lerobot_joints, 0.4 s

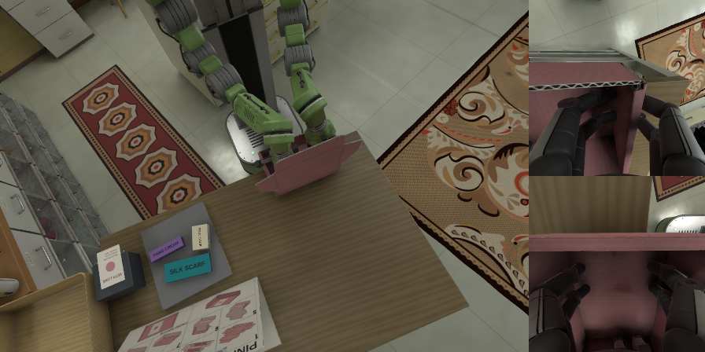R joints -14 26 60 24 55 -141 -112, 605 -65 897, 1 0 -100, -100 -1 -1, 87, tips 18 -52 147, 18 51 146, -18 57 146, -18 -50 147. L joints -17 18 50 52 56 -159 -10, 586 97 899, 11 20 -97, 0 98 20, 3, tips 18 13 143, 18 -6 139, -18 -6 139, -18 14 142. Torso joints 621. Base. Camera 966 -162 1771, -39 3 -92, 37 92 -13
{"right_j1.pos": -14.1, "right_j2.pos": 25.6, "right_j3.pos": 59.7, "right_j4.pos": 24.4, "right_j5.pos": 54.7, "right_j6.pos": -140.9, "right_j7.pos": -111.8, "right_grip.pos": 69, "right_thumb_x.pos": 18.3, "right_thumb_y.pos": -52.1, "right_thumb_z.pos": 146.7, "right_index_x.pos": 18.4, "right_index_y.pos": 50.6, "right_index_z.pos": 145.9, "right_middle_x.pos": -18.4, "right_middle_y.pos": 56.5, "right_middle_z.pos": 145.9, "right_ring_x.pos": -18.4, "right_ring_y.pos": -50.5, "right_ring_z.pos": 146.7, "left_j1.pos": -17.4, "left_j2.pos": 18.4, "left_j3.pos": 49.6, "left_j4.pos": 52.3, "left_j5.pos": 55.5, "left_j6.pos": -159.4, "left_j7.pos": -10.2, "left_grip.pos": 3, "left_thumb_x.pos": 18.1, "left_thumb_y.pos": 12.9, "left_thumb_z.pos": 143.1, "left_index_x.pos": 18.4, "left_index_y.pos": -6.2, "left_index_z.pos": 138.7, "left_middle_x.pos": -18.4, "left_middle_y.pos": -5.7, "left_middle_z.pos": 138.7, "left_ring_x.pos": -18.4, "left_ring_y.pos": 13.5, "left_ring_z.pos": 142.3, "t1.pos": 621.4, "forward.pos": 0.0, "left.pos": 0.0, "turn_left.pos": 0.0}

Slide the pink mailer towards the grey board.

{"right_j1.pos": -14.1, "right_j2.pos": 25.2, "right_j3.pos": 59.2, "right_j4.pos": 24.4, "right_j5.pos": 54.5, "right_j6.pos": -140.6, "right_j7.pos": -111.9, "right_grip.pos": 74, "right_thumb_x.pos": 18.3, "right_thumb_y.pos": -51.7, "right_thumb_z.pos": 146.7, "right_index_x.pos": 18.4, "right_index_y.pos": 55.4, "right_index_z.pos": 146.7, "right_middle_x.pos": -18.4, "right_middle_y.pos": 51.4, "right_middle_z.pos": 146.8, "right_ring_x.pos": -18.4, "right_ring_y.pos": -49.5, "right_ring_z.pos": 146.7, "left_j1.pos": -13.4, "left_j2.pos": 16.3, "left_j3.pos": 54.0, "left_j4.pos": 50.3, "left_j5.pos": 63.9, "left_j6.pos": -158.2, "left_j7.pos": -10.8, "left_grip.pos": 0, "left_thumb_x.pos": 18.1, "left_thumb_y.pos": -1.4, "left_thumb_z.pos": 136.4, "left_index_x.pos": 18.4, "left_index_y.pos": 5.9, "left_index_z.pos": 133.8, "left_middle_x.pos": -18.4, "left_middle_y.pos": 11.0, "left_middle_z.pos": 131.3, "left_ring_x.pos": -18.4, "left_ring_y.pos": -11.5, "left_ring_z.pos": 130.6, "t1.pos": 619.9, "forward.pos": -0.1, "left.pos": 0.0, "turn_left.pos": 0.0}
